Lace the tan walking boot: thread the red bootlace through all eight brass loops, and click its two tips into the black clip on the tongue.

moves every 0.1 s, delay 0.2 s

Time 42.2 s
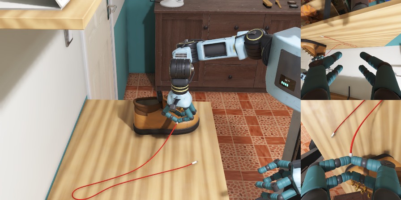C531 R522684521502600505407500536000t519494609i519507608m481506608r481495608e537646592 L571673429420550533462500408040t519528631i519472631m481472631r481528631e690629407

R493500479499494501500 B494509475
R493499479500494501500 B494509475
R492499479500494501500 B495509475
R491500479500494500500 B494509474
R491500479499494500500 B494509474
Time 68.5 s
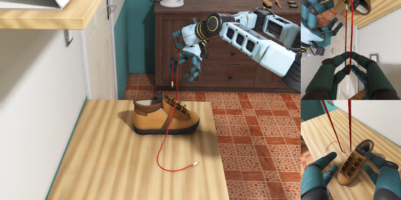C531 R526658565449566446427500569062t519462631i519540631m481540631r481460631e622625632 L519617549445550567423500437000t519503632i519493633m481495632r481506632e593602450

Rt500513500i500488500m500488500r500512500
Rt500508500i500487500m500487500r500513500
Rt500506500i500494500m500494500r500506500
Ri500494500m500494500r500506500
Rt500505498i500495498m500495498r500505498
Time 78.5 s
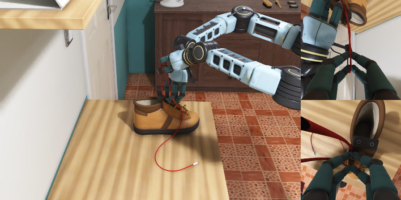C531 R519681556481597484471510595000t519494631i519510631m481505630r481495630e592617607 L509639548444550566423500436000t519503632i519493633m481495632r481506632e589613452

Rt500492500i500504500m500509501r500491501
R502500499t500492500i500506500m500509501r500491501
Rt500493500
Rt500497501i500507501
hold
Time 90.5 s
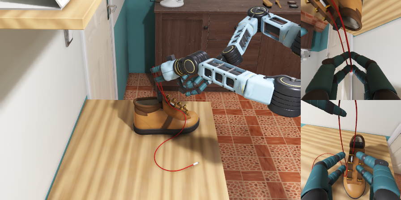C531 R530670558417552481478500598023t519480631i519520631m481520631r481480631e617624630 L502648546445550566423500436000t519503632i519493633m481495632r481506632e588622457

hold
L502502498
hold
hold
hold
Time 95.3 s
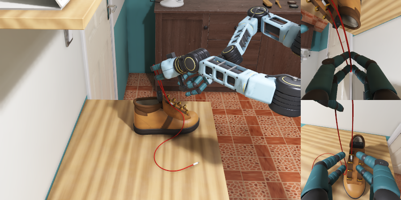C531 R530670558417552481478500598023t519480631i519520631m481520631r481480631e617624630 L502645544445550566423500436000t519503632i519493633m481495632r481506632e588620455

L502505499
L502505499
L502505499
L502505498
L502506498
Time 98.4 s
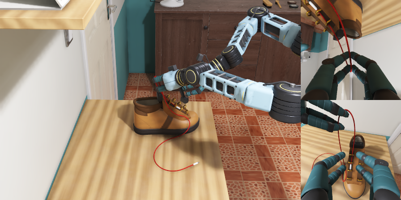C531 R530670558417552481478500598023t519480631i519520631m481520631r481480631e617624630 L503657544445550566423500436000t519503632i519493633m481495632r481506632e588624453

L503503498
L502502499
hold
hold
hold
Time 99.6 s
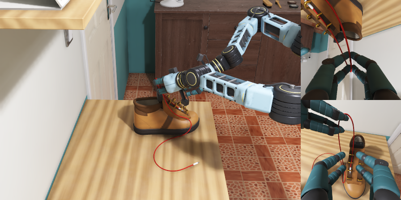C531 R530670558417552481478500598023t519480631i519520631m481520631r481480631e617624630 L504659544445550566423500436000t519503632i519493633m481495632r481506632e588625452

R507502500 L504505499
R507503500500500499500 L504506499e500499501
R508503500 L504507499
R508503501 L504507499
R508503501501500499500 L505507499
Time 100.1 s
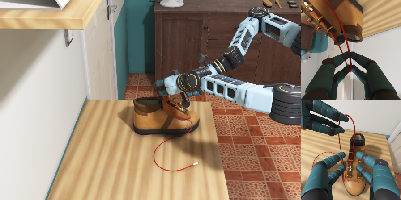C531 R532671558417553481478500598023t519480631i519520631m481520631r481480631e618625631 L505662544445550566423500436000t519503632i519493633m481495632r481506632e588625452

R508503501 L505507499
R508503500 L505507499
R508503500 L504507499
R508504501500500499500 L504507499
R508503501 L504507499
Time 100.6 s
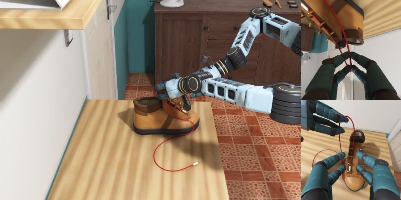C531 R535673559418554482478500598023t519480631i519520631m481520631r481480631e620626632 L506665544445550566423500436000t519503632i519493633m481495632r481506632e588625451

R507503501 L505507499
R506502500 L505507499
R505502500 L505507499
L504507499
L504506499
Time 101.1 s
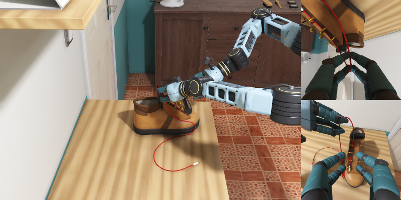C531 R538674559418554481478500598023t519480631i519520631m481520631r481480631e622627633 L507668544444550566423500436000t519503632i519493633m481495632r481506632e588625451

R502499499 L504505499
hold
L503502499
hold
hold
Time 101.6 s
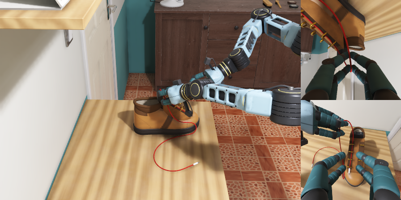C531 R539675559418554482478500598023t519480631i519520631m481520631r481480631e623627633 L508671544445550566423500436000t519503632i519493633m481495632r481506632e587626451

hold
hold
hold
hold
hold
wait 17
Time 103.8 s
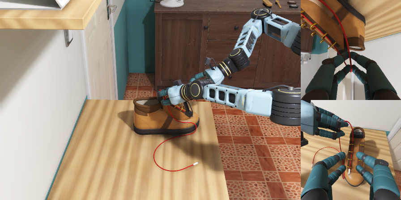C531 R539674559418554482478500598023t519480631i519520631m481520631r481480631e623627633 L508671544445550566423500436000t519503632i519493633m481495632r481506632e587626451

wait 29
Rt500496501i500504501m500504501r500496501
Rt500483504i500517504m500517504r500483504
Rt500470503i500533503m500533503r500467503
Rt500462499i500540499m500540499r500460499
Rt500470496i500532496m500532496r500468496
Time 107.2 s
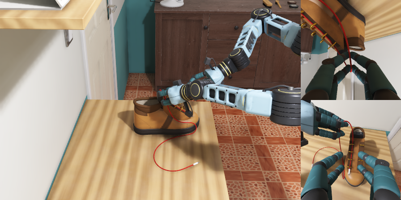C531 R539674559418554482478500598043t519470634i519529634m481529634r481471634e623627633 L508671544445550566423500436000t519503632i519493633m481495632r481506632e587626451

Rm500519496
hold
Rr500497499
hold
hold
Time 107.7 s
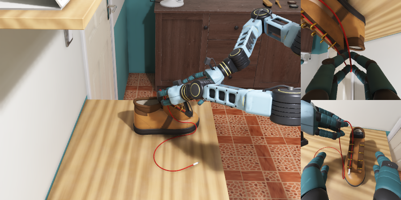C531 R539674559418554482478500598111t519434631i519566631m481566631r481434631e623627633 L508671544445550566423500436000t519503632i519493633m481495632r481506632e587626451

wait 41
Rt500504500i500495500m500495500r500505500 L503500497
Rt500513500i500488500m500488500r500512500 L505502495
Rt500513500r500512500 L508505492
Rt500512500i500489500m500489500r500511500 L511508489
Rt500512498i500490500m500489500r500511500 L512509486
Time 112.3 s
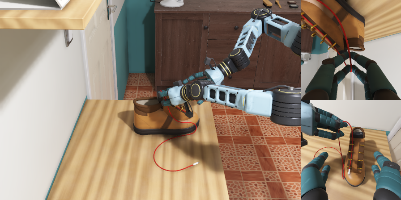C531 R539674559418554482478500598099t519443631i519559632m481559632r481442631e623627633 L508672543445550566423500436000t519503632i519493633m481495632r481506632e587626450

Rt500512492i500489498m500489498r500511496 L513510485
Rt500514486i500489494m500489493r500511491 L513510485
Rt500516483i500488487m500488486r500515484 L513510487m500518490r500483491
Rt500513487i500484483m500484483r500515484 L511508490t500493495i500514492m500512493r500488493
Rt500510491i500487485m500487486r500513487 L508506493t500499498i500507496m500504497r500495497
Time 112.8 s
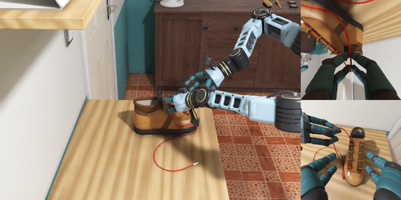C531 R539674559418554481478500598063t519463621i519542628m481542628r481459626e623627633 L513676538444550566423500436000t519503632i519493633m481495632r481506632e588626443

Rt500508496i500490489m500490490r500509491 Lt500515499i500489498m500487499r500512499
Rt500510498i500492493m500492494r500509495 L503501498t500516499i500487499m500485499r500514499
Rt500505499i500492496m500492496r500509497
Rt500505500i500490498m500491498r500509499 Lm500493500r500507500
Ri500494499m500494499r500506499
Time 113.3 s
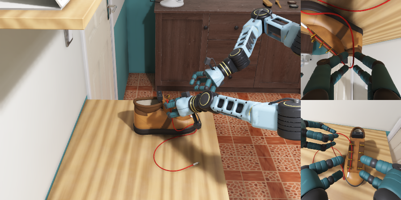C531 R539674559418554482478500598028t519481609i519525610m481525611r481476610e623627633 L515678536445550566423500436016t519517631i519484631m481484631r481515631e588629439

Rt500502500i500495500m500495500 Lt500505500i500494500m500494500r500506500
Rt500502499i500498499m500497499r500503499 L502499498t500508500i500491500m500491500r500509500
Rt500501500i500498500m500498500r500501500 L503498497
L505497495
Rt500499500 L507495493
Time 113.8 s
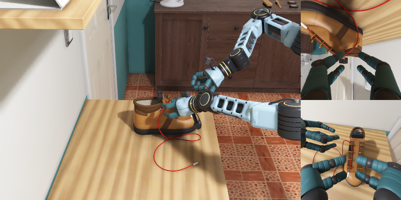C531 R539674559418554482478500598017t519484609i519517609m481517609r481484609e623627633 L515678535445550566423500436032t519524631i519477631m481476631r481523631e589629439

L510493491
L512490487e505493483
L516487482e507492477
L520486476e510491471
R501499499 L524487468e515491463
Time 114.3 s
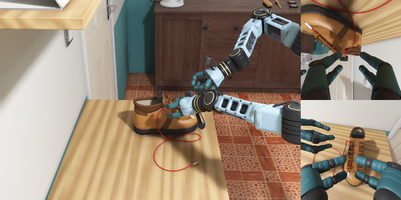C531 R539675559418554481478500598016t519484609i519516609m481516609r481484609e623627633 L517676532444550566423500436040t519528631i519472631m481472631r481528631e590628434

R501499498501500499500 L527490460e519492459
R501499494501499497500 L529494453e525494454
R501499489502499495500 L529498449e530493453
R501499480504497490500 L529501446
R502498472506496486500 L530502446
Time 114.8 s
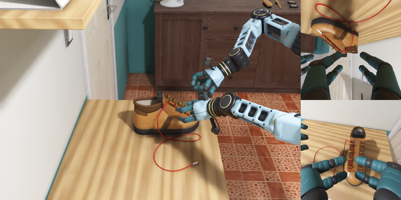C531 R539674558419556481477500597016t519484609i519516609m481516609r481484609e622627633 L528671515444550566424499435041t519528631i519472631m481471631r481528631e596625417

R502497465508495483500 L530501446e542489459
R503497461509495481500 L530501446e543485465
R503498460509494480500 L530501446
R503498459508494479500e461473456 L530502446e549488471
R503498460508494479500 L529502446e553503473
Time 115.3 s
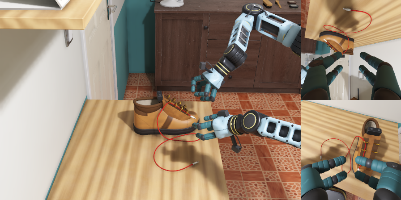C531 R539675545436575483471496596016t519484609i519516609m481516609r481484609e608619624 L540671491444550566423499436041t519528631i519472631m481471631r481528631e613622398

R503500460508494479500 L529501448e559519474
R503506461508494480500 L527501452
R503515463507495481500 L525501458
R502526466507495483500 L519501469
R502535469506495484500 L512500480500501500500
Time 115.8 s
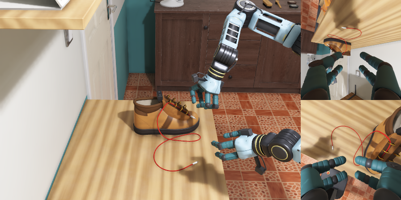C531 R540676528464593490461495592016t519484609i519516609m481516609r481484609e592610604 L552672468444550566424500436041t519528631i519472631m481471631r481528631e638625385

R502542471506495485500 L506500490
R501545473505496486500
R501546473505496487500
R502546474505496487500 L502499501
R502542475505496488500
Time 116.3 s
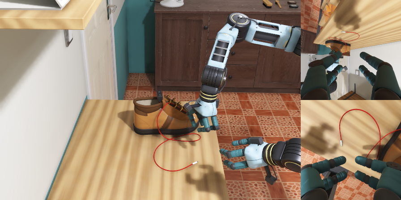C531 R541691515487599497454497589016t519484609i519516609m481516609r481484609e581617583 L555672460445550567423500436041t519528631i519472631m481471631r481528631e649629383

R502537478505497489500
R501528484504498492500
R501519491502499496500
R500510497501499499500
hold
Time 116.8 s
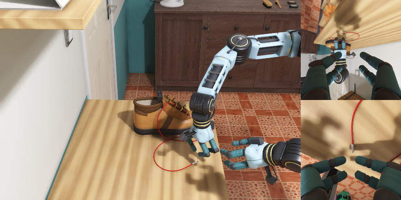C531 R541709503508600504449500586016t519484609i519516609m481516609r481484609e579631563 L556672460445550567423500436041t519528631i519472631m481471631r481528631e649629383

hold
hold
hold
hold
hold
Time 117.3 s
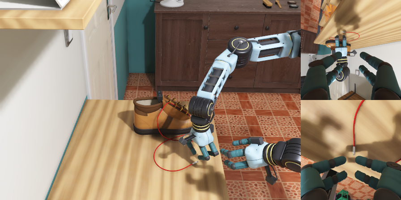C531 R541711503508600505449500586016t519484609i519516609m481516609r481484609e580633560 L556672460445550567423500436041t519528631i519472631m481471631r481528631e649629383

R501499503 L500500503
hold
hold
hold
R501500501
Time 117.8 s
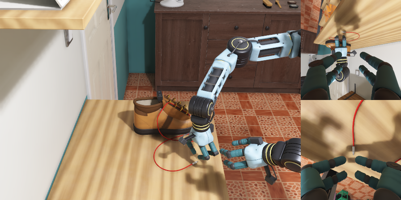C531 R541711503508600505449500586016t519484609i519516609m481516609r481484609e579633560 L555673460445550567423500436041t519528631i519472631m481471631r481528631e649629383

hold
hold
hold
hold
hold
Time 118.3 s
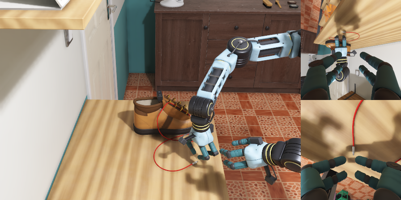C531 R541711503508600505449500586016t519484609i519516609m481516609r481484609e580633560 L555673460445550567423500436041t519528631i519472631m481471631r481528631e649629383

hold
hold
hold
R500505503
R500511504
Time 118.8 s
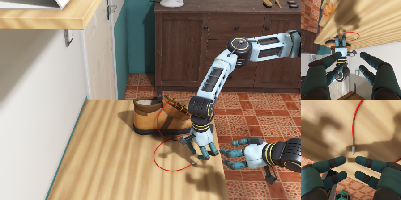C531 R541711503508600505449500586016t519484609i519516609m481516609r481484609e580633560 L555673460445550567423500436041t519528631i519472631m481471631r481528631e649629383

R499519506499500500500
R499521506499499500500
R499519505
R500514502
R501509501
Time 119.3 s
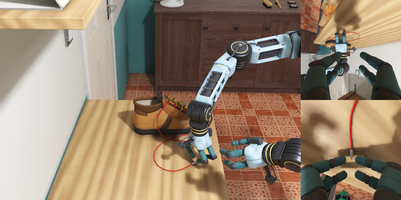C531 R540718505508600504448500586016t519484609i519516609m481516609r481484609e580636560 L555673460445550567423500436041t519528631i519472631m481471631r481528631e649629383

R501505501
R501502501
hold
Rt500500501
Ri500501501
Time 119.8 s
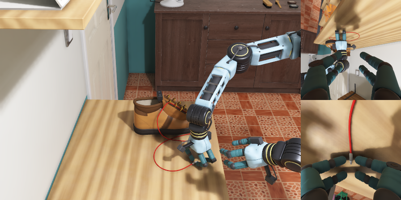C531 R540721505508600504448500585015t519484608i519516608m481516609r481484609e580639559 L556673460445550567423500436041t519528631i519472631m481471631r481528631e649629383

hold
Rt500500501
hold
Rt500505501i500496501m500495500r500505500
hold
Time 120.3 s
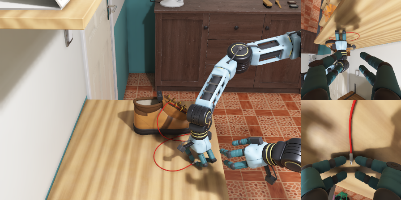C531 R540721505507600504448500585015t519484609i519516608m481516609r481484609e580639559 L556673460445550567423500436041t519528631i519472631m481471631r481528631e649629383

Ri500496501m500495500r500505500
Rt500505500i500496500m500495500r500505500
Rt500505500i500496500m500495500r500505500
Ri500496501m500495500r500505500
Rt500500501i500498501m500495500r500505500
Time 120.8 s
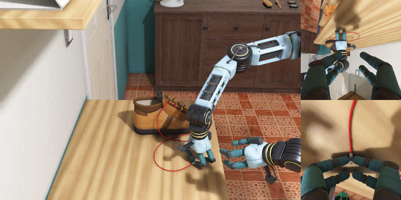C531 R540721505507600504448500585005t519490609i519511608m481510609r481490609e580639559 L556673460445550567423500436041t519528631i519472631m481471631r481528631e649629383

Rt500501499i500498499m500498498r500502498
Ri500498498m500498497r500502497
Rt500503499i500496498m500496497r500504497
Rm500496497
Ri500497499r500503498
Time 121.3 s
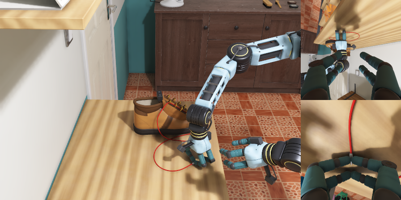C531 R540721505507600504448500585000t519493608i519508608m481506609r481494608e580639559 L555673460445550567423500436041t519528631i519472631m481471631r481528631e649629383

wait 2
R501500501
R501498501
R501495501
R501491501
R501487502
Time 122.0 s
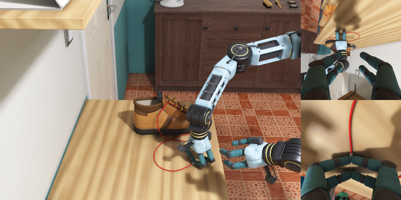C531 R540721505508600504448500585000t519494608i519508608m481506608r481494608e580639559 L555673460445550567423500436041t519528631i519472631m481471631r481528631e649629383

R500482502t500502498i500496498m500496497r500504497
R499478502t500503498m500495497r500505497
R498473502499500501500i500495497
R497470502i500494496m500494496r500506496 L501499501
R497468503499500501500t500504498m500493496
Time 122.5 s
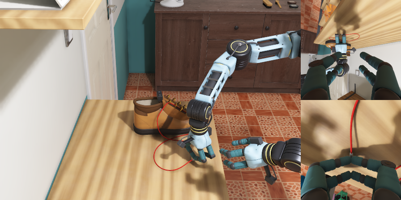C531 R540716505508600504448500585000t519494608i519508608m481506608r481494608e580635561 L555673460445550567423500436041t519528631i519472631m481471631r481528631e649629383

R496468503t500504497i500493495m500493495r500507495
R496468503499500501500t500505497i500492495m500492495
R497467505500498501500
R498466507500495501500
R500463511500491500500t500505496i500492494m500492494r500508495
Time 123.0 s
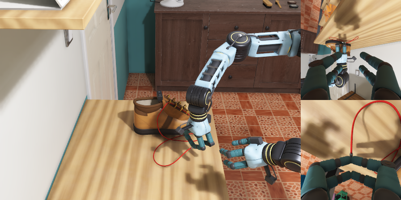C531 R538701506506600503448501585000t519494609i519508609m481505608r481494608e579628565 L555673460445550567423500436041t519528631i519472631m481471631r481528631e649629383

R502462515500487500500e502479515
R503460519500483500500e503477518
R504459521500480500500
R504459522500479499500
R505459522500478499500
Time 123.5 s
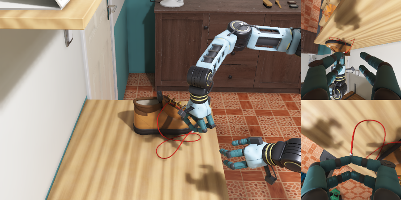C531 R538685510504600503436500577000t519494609i519507609m481505609r481494609e580619571 L555673460445550567423500436041t519528631i519472631m481471631r481528631e649629383

R504459522500478499500 L501499502
R504459522500478500500 L501499504
R505459522500479500500 L502498511
R505459522501479499500 L502498520
R504459523501479499500 L503496533
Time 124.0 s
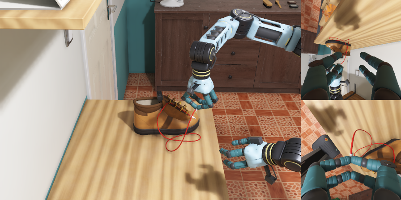C531 R539667520502600504414500552000t519494609i519508609m481505609r481494609e582611580 L555672461445550567423500436041t519528631i519472631m481471631r481528631e649629383

R504459523501478499500 L503495543
R504459522500478499500r500508494 L504494552
R505459522500478500500 L504494557500500500500
R505459522500479500500 L505494559e452497516
R505460522501479500500e509484507 L505493559e451502521
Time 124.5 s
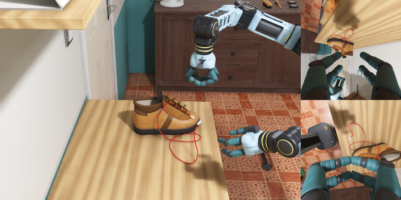C531 R541649529501600505402500521000t519495608i519506608m481505609r481494609e586605587 L556671475445550566423500436041t519528631i519472631m481471631r481528631e639626385

R504462520501481499500e510482504 L504493554e454505523
R504467518501483499500t500503498i500495496m500494495r500507495e511482503 L504494547e460508523
R503476513500488500500t500499500i500500499m500499499r500501499e508486502 L503495535e470506519
R503484508500492500500 L502497523
R502492504m500499499r500501499 L501498512
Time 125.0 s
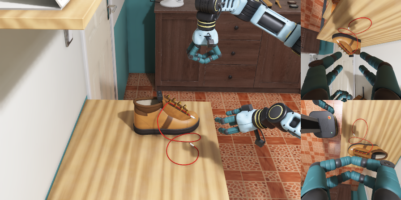C531 R542632538500600505400500491000t519495608i519506608m481505609r481494609e590598591 L558669499445551566423500436041t519528631i519472631m481471631r481528631e619627394

L501499505
hold
hold
Rt500501500r500501499
hold
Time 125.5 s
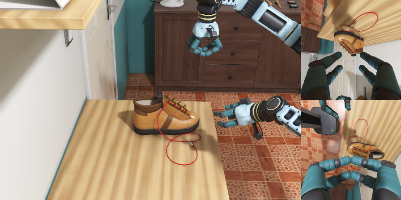C531 R543628540500600505401500484000t519494608i519507608m481506609r481494609e592596592 L559668505445550566423500436041t519528631i519472631m481471631r481528631e613628397

L501500499
R501500499m500499498
hold
hold
hold
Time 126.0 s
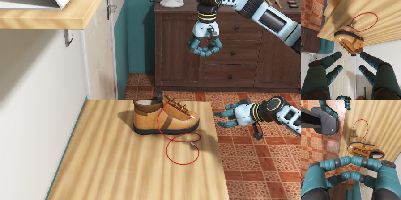C531 R543628540500600505401501484000t519494608i519508608m481506609r481493609e592596592 L559668505445550567423500436041t519528631i519472631m481471631r481528631e614628397

Rr500501499
hold
R502502500500499500500i500499499m500499499r500500499
R501506500t500496500i500503500m500504500r500496500
R500516500500498500500t500491501i500507501m500509501r500491501
R499527499501496501500t500491501i500508501m500510501r500490501
R498538498501495501500
